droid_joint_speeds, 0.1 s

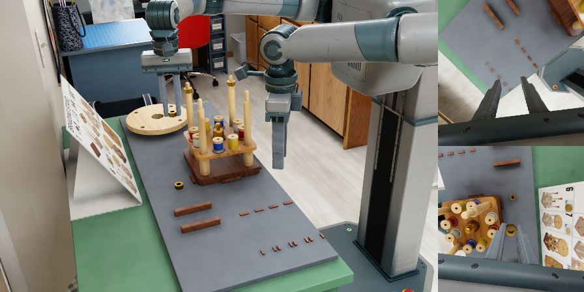R joints 100 4 -92 64 -81 93 -14, 695 40 225, 0 0 -100, 96 -27 0, 22. L joints 126 59 -124 115 -75 81 18, 525 366 213, 0 0 -100, -51 -86 0, 45. Torso joints 732. Base. Camera 917 1204 749, -25 -84 -48, -95 31 -5

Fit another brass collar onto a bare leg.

[0.24, -0.11, 0.14, 0.07, 0.18, 0.20, 0.23, 0.87, 0.00, 0.00, 0.00, 0.00, 0.00, 0.00, 0.00, 0.65, 0.000, 0.000, 0.000, 0.00]
